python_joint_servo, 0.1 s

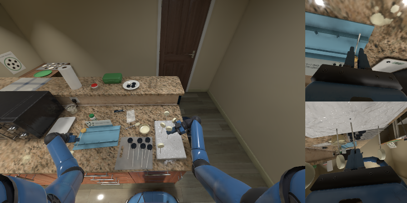R joints 13 20 73 59 -110 -98, 519 -133 1050, -12 86 -50, -99 -14 0, 3. L joints 49 27 65 17 -75 -47, 510 612 975, 41 3 -91, -7 100 0, 15. Torso joints 845. Base. Camera 112 -1 1776, 72 -1 -69, -2 -100 0
right.servo_j([0.230, 0.350, 1.278, 1.033, -1.916, -1.712])
right.gripper.move(0.003)
left.servo_j([0.855, 0.471, 1.141, 0.303, -1.316, -0.814])
left.gripper.move(0.015)
torso.move(0.845)
base.move(0.000, 0.000, 0.000)

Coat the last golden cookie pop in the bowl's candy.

right.servo_j([0.229, 0.349, 1.280, 1.033, -1.915, -1.710])
right.gripper.move(0.006)
left.servo_j([0.855, 0.472, 1.138, 0.304, -1.315, -0.815])
